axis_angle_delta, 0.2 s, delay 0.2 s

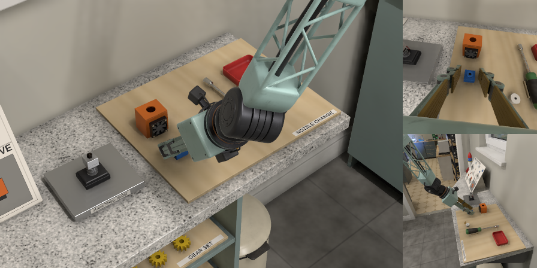R 541 -742 45, -3 -67 -74, -100 6 -1, 52. Base. Camera 1123 78 1053, -44 -56 -70, -78 62 -1

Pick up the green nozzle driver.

position: -3.1 2.4 4.7; rotation: -0.38 0.90 0.23 2.8; gripper: 5.6
base: 0.0 0.0 0.0
